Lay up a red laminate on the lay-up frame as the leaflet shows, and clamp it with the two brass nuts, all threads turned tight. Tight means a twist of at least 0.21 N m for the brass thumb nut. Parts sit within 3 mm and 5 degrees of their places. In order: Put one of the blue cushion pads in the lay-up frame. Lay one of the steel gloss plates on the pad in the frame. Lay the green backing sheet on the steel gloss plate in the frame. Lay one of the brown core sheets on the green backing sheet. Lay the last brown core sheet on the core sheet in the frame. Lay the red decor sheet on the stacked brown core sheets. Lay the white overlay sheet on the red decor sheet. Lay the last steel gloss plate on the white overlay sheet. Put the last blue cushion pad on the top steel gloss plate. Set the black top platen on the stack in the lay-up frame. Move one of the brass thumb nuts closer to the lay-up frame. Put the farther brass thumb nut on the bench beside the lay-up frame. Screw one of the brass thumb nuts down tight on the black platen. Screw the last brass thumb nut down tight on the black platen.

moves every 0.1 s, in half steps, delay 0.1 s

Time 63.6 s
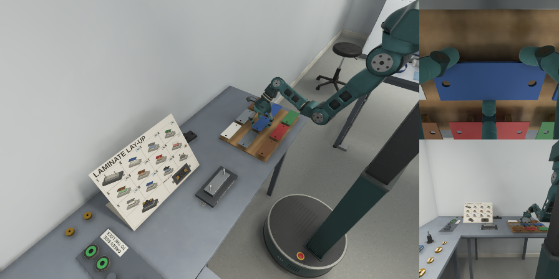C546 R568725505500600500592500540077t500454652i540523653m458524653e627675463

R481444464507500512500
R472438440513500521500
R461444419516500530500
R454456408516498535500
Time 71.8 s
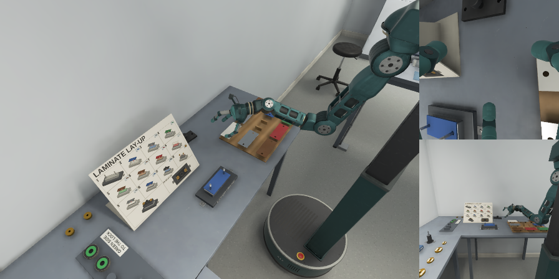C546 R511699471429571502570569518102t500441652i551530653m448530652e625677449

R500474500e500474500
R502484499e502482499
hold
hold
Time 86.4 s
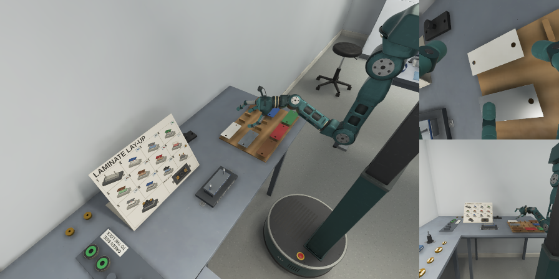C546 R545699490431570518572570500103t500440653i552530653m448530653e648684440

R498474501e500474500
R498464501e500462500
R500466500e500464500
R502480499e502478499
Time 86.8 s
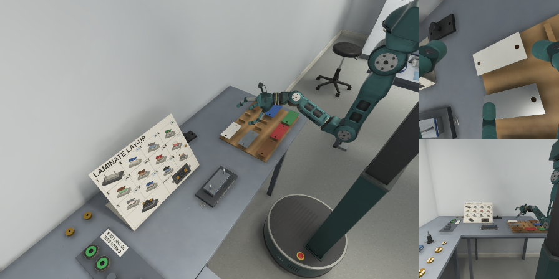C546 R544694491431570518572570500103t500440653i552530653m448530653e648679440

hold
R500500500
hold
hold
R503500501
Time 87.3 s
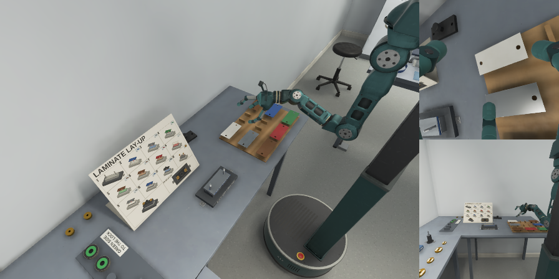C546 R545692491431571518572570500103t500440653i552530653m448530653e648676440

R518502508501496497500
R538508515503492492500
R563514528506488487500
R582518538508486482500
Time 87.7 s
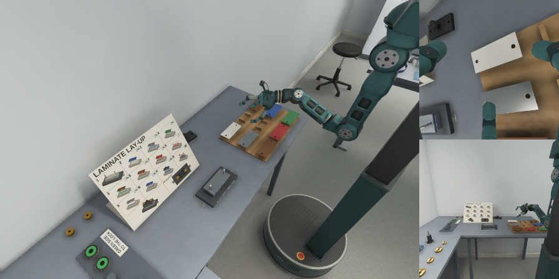C546 R548693492433572517573568503103t500440653i552530653m448530653e649676440

R594522542509484479500
R599524542510482477500
R599526542510484472500
R597526543511484468500
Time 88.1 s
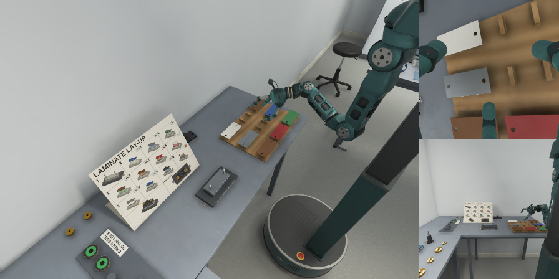C546 R567697500441579515581557516103t500440653i552530653m448530653e649676439

R590526541505486464500
R583526540500488461500
R578524538497488460500
R574524535493488462500
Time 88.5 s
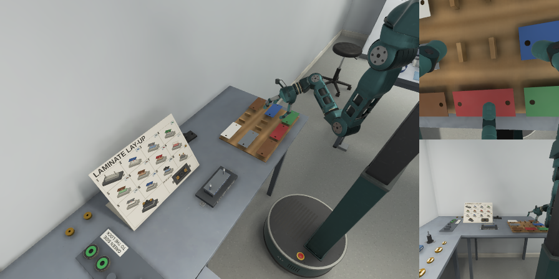C546 R587703508460591513589536527103t500440653i552530653m448530653e646676446

R574524535491488463500
R572528534491486463500
R565536532490486465500
R556546527490488470500
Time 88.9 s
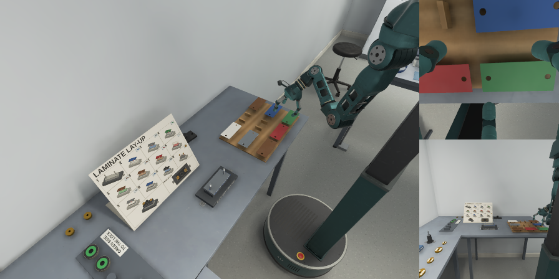C546 R603708515484598506593513534103t500440653i552530653m448530653e644675457

R538548519494492479500
R521542509497496488500
R507526501
hold
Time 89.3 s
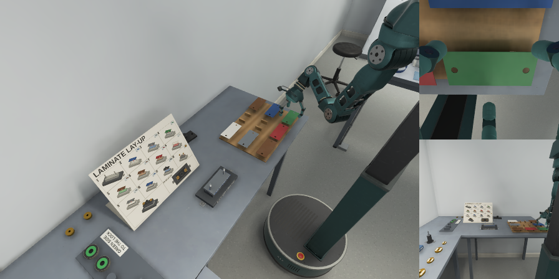C546 R612718519499600500592501540103t500440653i552530653m448530653e643673463

hold
hold
R499512503t500503500i498499500m501499500
R499524503
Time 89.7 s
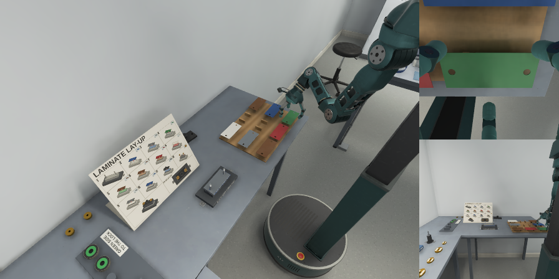C546 R612719519500600500592500540103t500440653i552530653m448530653e643673463

R500528500t500506500i493496500m506497500
R501526497t500502500i498499500m502499500
R499516498i496498500m503499500
Rt500498500i501501500m500500499
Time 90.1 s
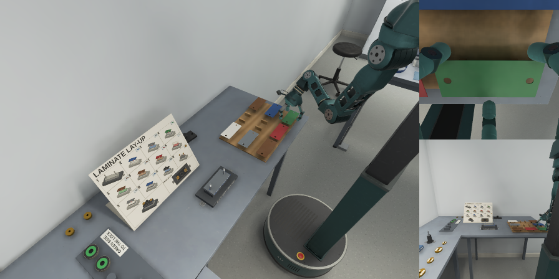C546 R612724519500600500592500540094t500445653i547527653m452528653e643673462

R500500500t500500499i498499500m503498500
Rt500500499i502501500m499500500
Rt500507500i496498500m504498500
Rt500506500i496498500m504498500
Rt500506500
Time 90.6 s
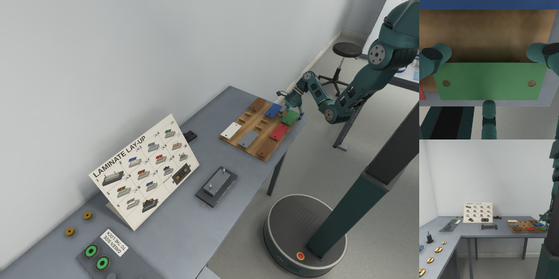C546 R612725519500600500592500540089t500447652i546527653m454527653e643673462

Rt500505500i496498500m504498500
Ri496498500m504498500
hold
Rm504498500
Rt500502500i497498500m504498500
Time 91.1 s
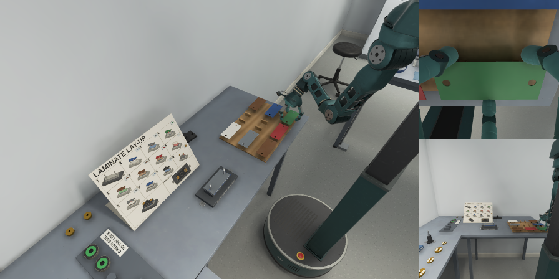C546 R612725519500600500592500540078t500453653i541524653m458524653e643674462

Rt500503500i496498500
Rm504498500
Rt500503499
hold
Rt500501499i498499499
R500496500
R497482499
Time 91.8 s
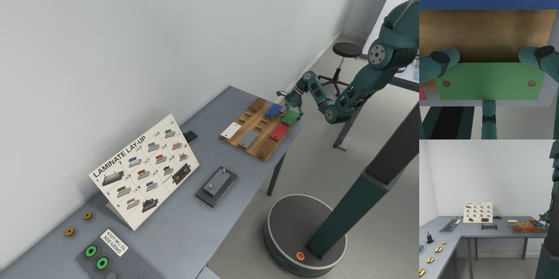C546 R612725519500600500592500540077t500454652i540523653m458524653e643673462

R494464496501500502500
R480448482500500511500
R465442467500500522500
R450450451499498530500
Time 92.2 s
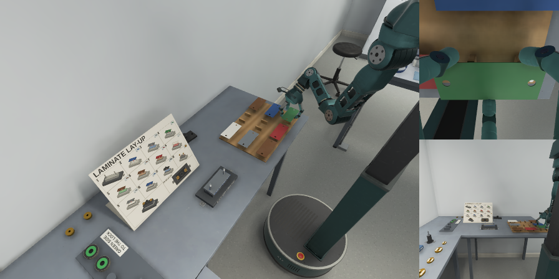C546 R609717517494600501592505540077t500454652i540523652m458524653e643674461

R437464441501498534500
R431474435500500537500
R431476435500500537500
R429476436500500537500
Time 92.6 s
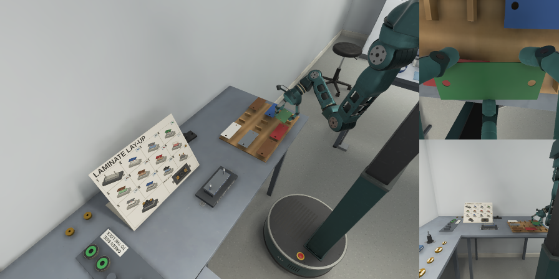C546 R595709505471596501588527540077t500454652i540523652m458524653e645676451

R429476436500498537500
R431476435500498537500
R431478435500500537500
R434478438502500536500
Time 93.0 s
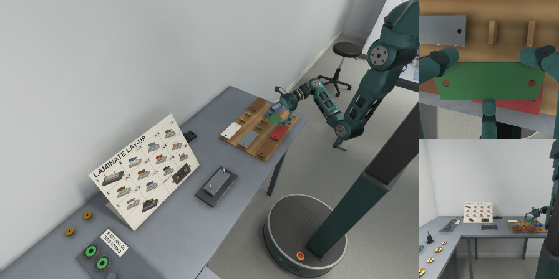C546 R580704491447585501578548541077t500454652i540523652m458524653e648676440

R441480444500500532500
R453484459500500526500
R469490471500500517500
R484496487
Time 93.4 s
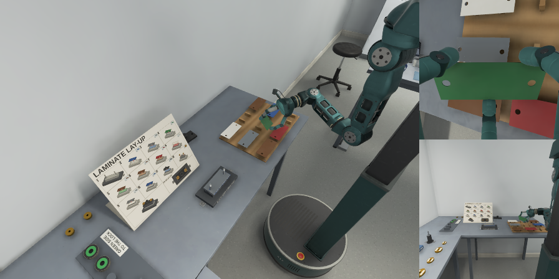C546 R568700481431573501567562541077t500454652i540523652m458524653e653676431

hold
R500500500499498503500
hold
R501500502500500500500
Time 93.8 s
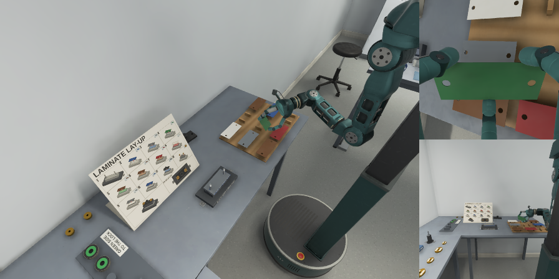C546 R567699479429571500564564541077t500454652i540523652m458524653e654676431

hold
R500500500
R500502500
R500510500e500510500
R500524500e500526500
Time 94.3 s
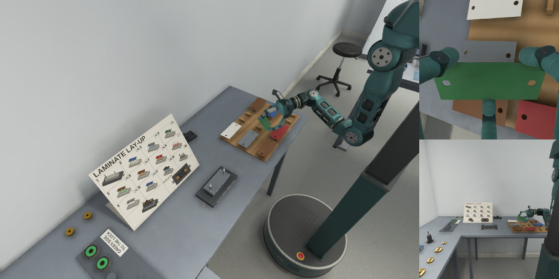C546 R567699480429571501565564541077t500454652i540523652m458524653e654676431

R500536500e500538500
R500534500e500536500
R500522500e500522500
hold
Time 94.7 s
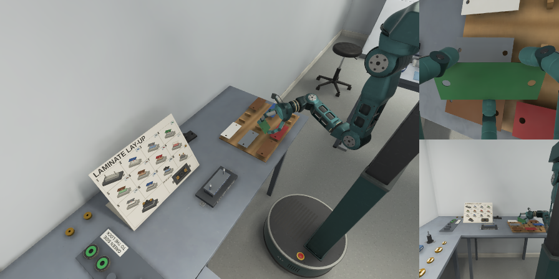C546 R567706480429571501565564541077t500454652i540523652m458524653e654682431

hold
R499500496
R488498486502500499500
R473494470504500499500
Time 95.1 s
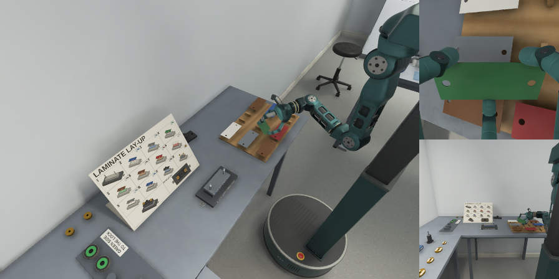C546 R567707479429571501565564541077t500454652i540523652m458524653e654683431

R456492449504500499500
R442490431504500499500
R433488419503500497500
R428488417
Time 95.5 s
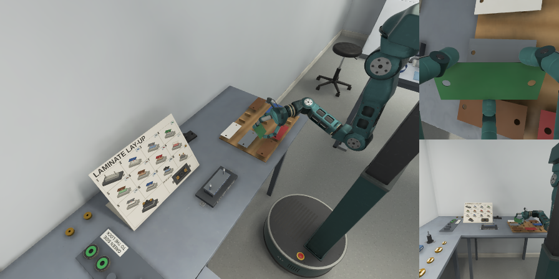C546 R558705470431572503566562543077t500454652i540523652m458524653e658682431

R426490418499502498500
R426492418497502497500
R424490414495500493500
R424492414493498488500
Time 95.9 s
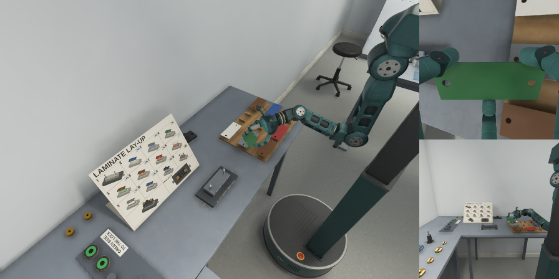C546 R544703453433574504568560542077t500454652i540523652m458524653e656683438

R426492418494498479500
R429494421494500470500
R433496425495500465500
R436498431496500463500
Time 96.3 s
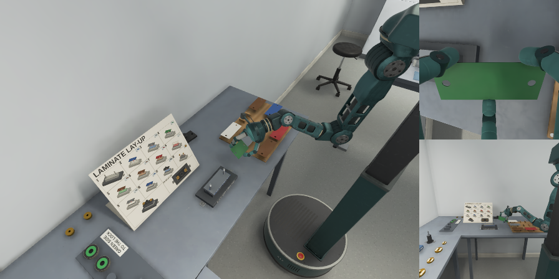C546 R528702435444583500576551541077t500454652i540523652m458524653e637683441

R439500434498500462500
R440500436498500462500
R439500434500500461500
R439502434500500463500
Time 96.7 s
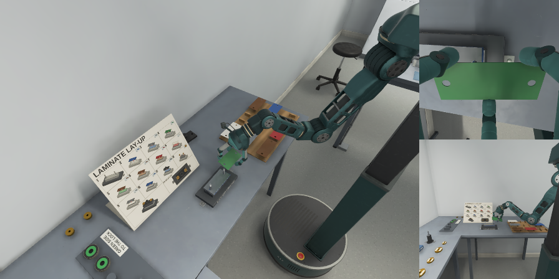C546 R516703421468595499587530540077t500454652i540523652m458524653e611675436

R444508436501498465500
R450516445503498469500
R462522459502500478500
R476526473501500487500
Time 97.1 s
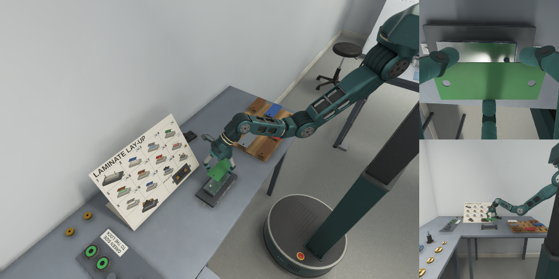C546 R505705408494600500591506540077t500454652i540523652m458524653e588658428

R491522489
hold
hold
hold
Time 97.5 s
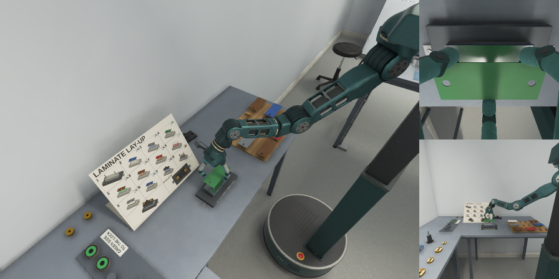C546 R502708405500600500592500540077t500454652i540523652m458524653e582651426

R500506500499502498500
R500510500496502495500
R500510500
R500510500
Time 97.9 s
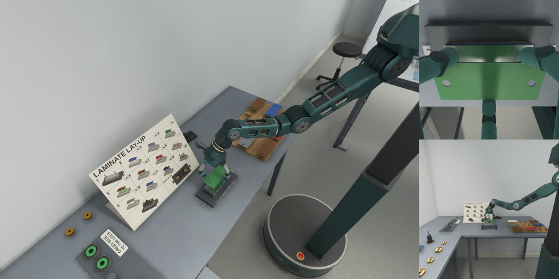C546 R502709404501600499592499539077t500454652i540523652m458524653e582651426

R501512502
R501516502
R500522500
R500530500
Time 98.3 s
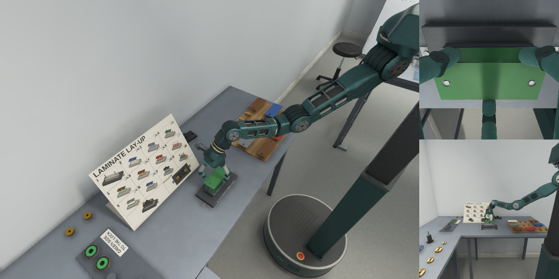C546 R502712405502600498592499540077t500454652i540523652m458524653e582650426

R500534500
R500536500
R500528500
R500518500
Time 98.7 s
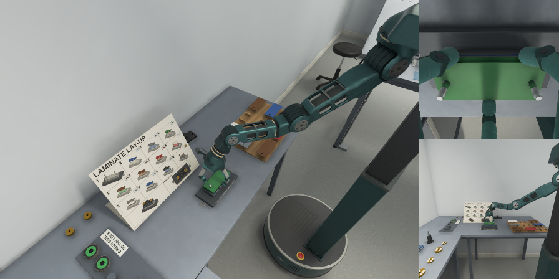C546 R502719405502600499592499540077t500454652i540523652m458524653e580649426

hold
hold
hold
hold
Rt500500501i501500500m502499500
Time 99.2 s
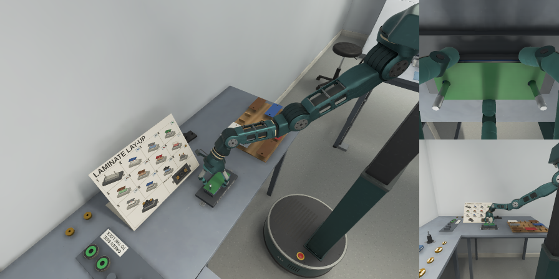C546 R502721405502600498592499540077t500454652i540523652m458524653e580648426

R500502500t500499500i500500501m501500500
Ri501500500m499500500
R501498502t500498500i501501500m498501500
R503482507t500498500i502501500m498501500
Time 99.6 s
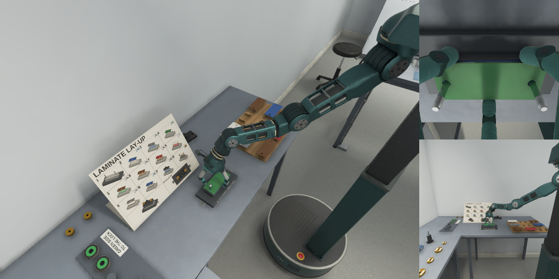C546 R502721405502600498592499540079t500453652i540523652m457525653e580648426

R506466515501500502500t500497500i503502500m497502500
R515458531499500509500t500491500i508505500m493504500
R525460546498500516500t500489500i510506500m492505499
R530464559496500521500m495503499
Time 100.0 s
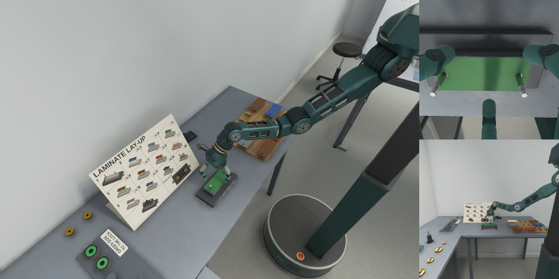C546 R504715409498600498592503540091t500447652i546526653m452528653e585654428

R538468578496500527500
R546476593498500533500
R551482600502500536500
R550486603504500537500
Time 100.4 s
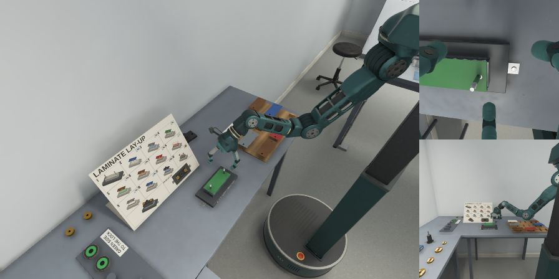C546 R511708426476597496589523539102t500441652i552530652m449530652e602670437

R550490603508502536500
R550492603510504537500
R549494601512504536500
R548498599516504535500
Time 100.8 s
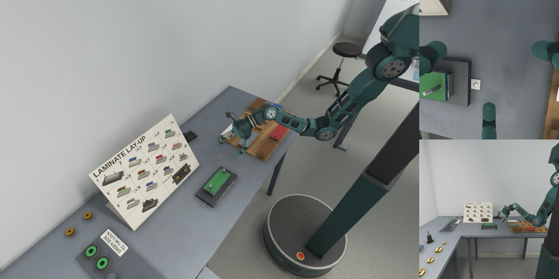C546 R521706447452588502581544540102t500441652i552530652m449530652e624680443

R546500598520504533500
R546500598522506528500
R545500601522508517500
R545500601521508504500
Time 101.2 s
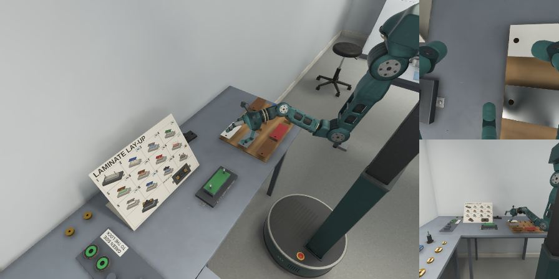C546 R531705468434574515571555544102t500441652i552530652m449530652e640683443

R545500601520508496500
R545502601518508491500
R542502599511506480500
R542502599504506468500
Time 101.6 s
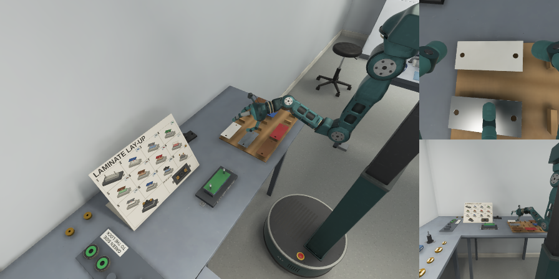C546 R540705489438573527575546547102t500441652i552530652m449530652e643683444

R541502602498506462500
R542504604495506461500
R541506602491504463500
R544508603488504464500
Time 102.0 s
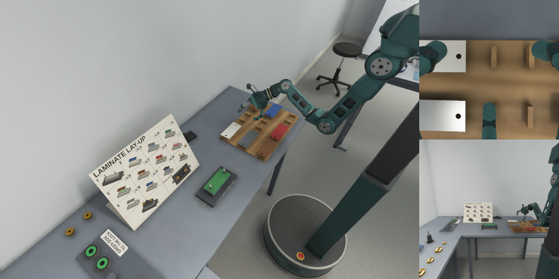C546 R549706510459587528586526544102t500441652i552530652m448530652e633681455

R542510604486502465500
R542512604482502466500
R542516604478502468500
R540520600478502472500
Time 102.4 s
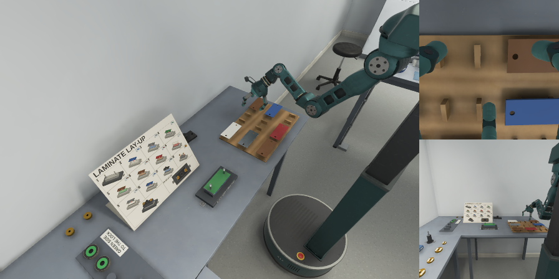C546 R559709531482597517591509540102t500441652i552530652m449530652e623673474

R534524585480500478500
R529528568483500483500
R523530551486500486500
R517532536491500493500
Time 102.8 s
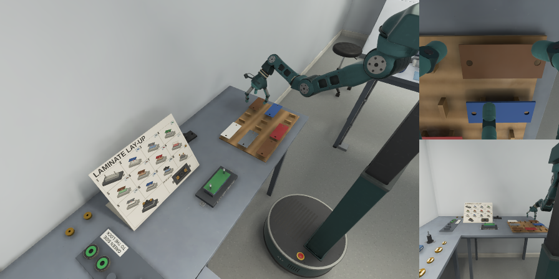C546 R566714548497600503592502539102t500441652i552530652m449530652e617658494

R510532520496500495500
R505522507
R501508502500500500500
hold
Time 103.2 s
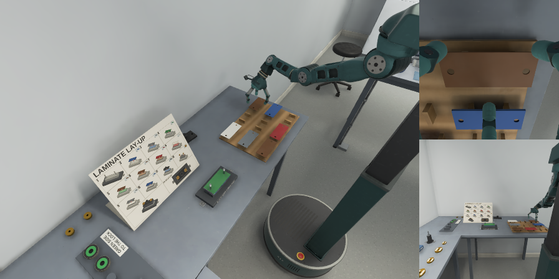C546 R568719552500600500592500540102t500441652i552530652m449530652e615648502

hold
R500512500t500503500i497498500m503498500
R499524498t500505500i495497500m505497500
R497528499t500502500i498499500m502499500
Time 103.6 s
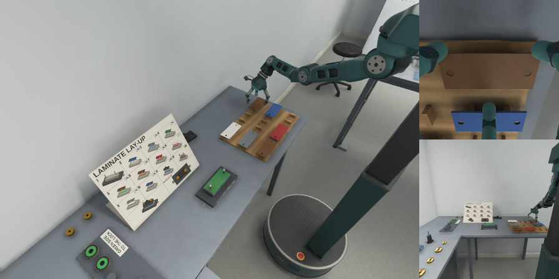C546 R568721552500600500592500539099t500442652i551529652m450529652e615647502

R498526501t500502500i498499500m503498500
R500516500t500499500i501500500m499500500
hold
hold
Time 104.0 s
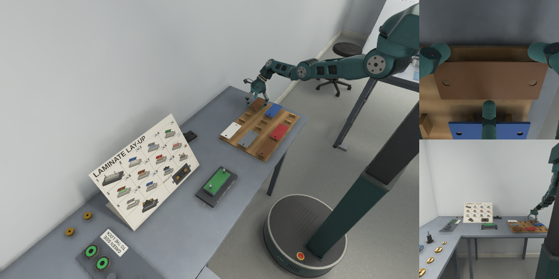C546 R568725552500600500592500540095t500444652i548528652m452528652e613642505

hold
Rt500507500i495497500m505497500
hold
Ri495497500m505497500
Rt500505500i496497500m504498500
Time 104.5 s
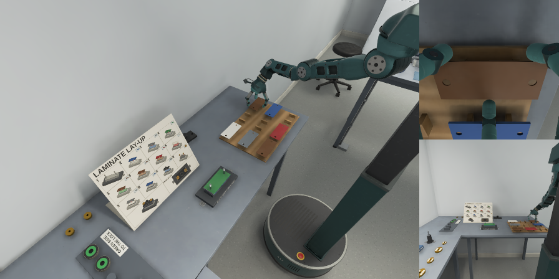C546 R568725552500600500592500539088t500448652i546526652m455526652e613643505

Ri496498500m504498500
hold
Rm504498500
Rt500502501i496498500
Rt500504501i496497500m504497500
Ri495497500m505497500
hold
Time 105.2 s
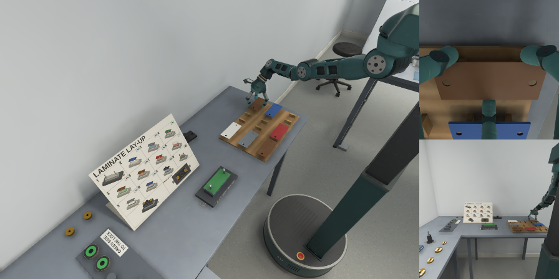C546 R568725552500600500592500539077t500454653i540523653m458524653e613643505

Rt500502499
R500498500t500500499
R496482495
R493466488503500501500
R490460474506500504500
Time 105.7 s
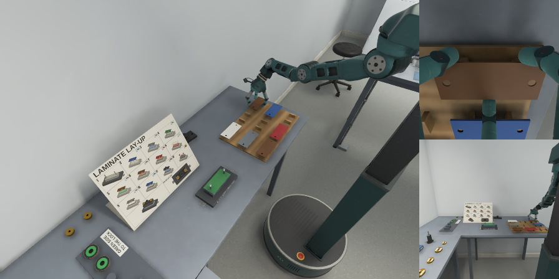C546 R567723551500600500592500539077t500454652i539523653m458524653e614645504

R486462460512500508500
R482464451513500510500
R475466439517500515500
R468468427518500519500
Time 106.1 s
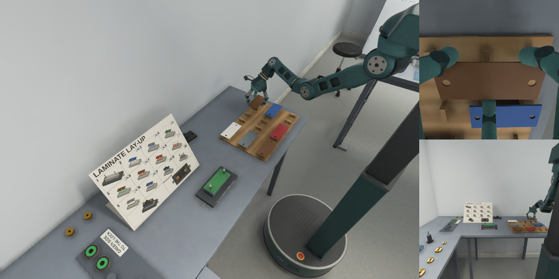C546 R564715543494599508592503539077t500454652i539523653m458524653e618660491

R467476418520500522500
R466478417519498525500
R466482417517498526500
R465484417515498526500
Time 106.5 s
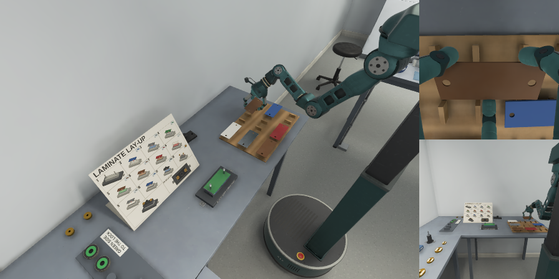C546 R557709527478595522590512541077t500454652i539523653m458524653e624673473

R465486417511498528500
R465488417510498530500
R467488418508498531500
R468490420506496532500
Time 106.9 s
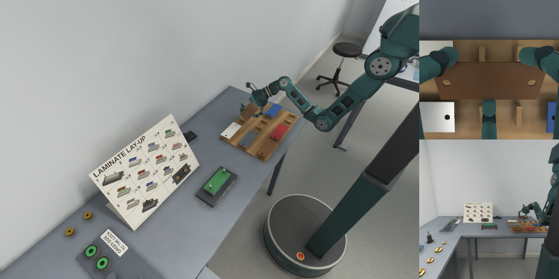C546 R549706510459586529586526544077t500454652i539523653m458524653e631680458

R467490423504496531500
R467492423504494531500
R466494421498494527500
R465494419493494520500
